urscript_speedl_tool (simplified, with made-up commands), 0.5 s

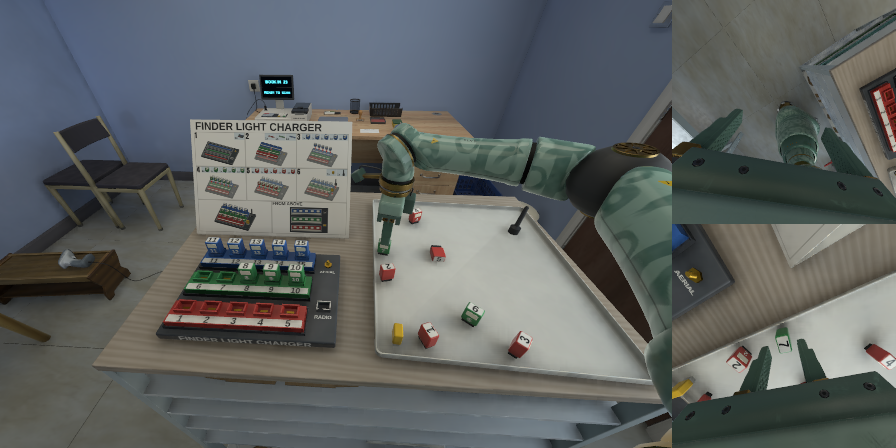R 121 399 462, -1 100 0, 29 0 96, 37. L -457 237 48, 0 100 0, 75 0 66, 110. Base. Head -21 39. Camera 469, 0 62 78, 100 0 0

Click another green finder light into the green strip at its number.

right: speedl(in_tool([0.000, 0.000, 0.061, 0.00, 0.00, 0.00]), a=5)
right: rq_move(255)
left: speedl(in_tool([0.000, 0.000, 0.000, 0.00, 0.00, 0.00]), a=5)
left: rq_move(0)
set_base([0.000, 0.000, 0.000])
set_head([0.00, 0.00])
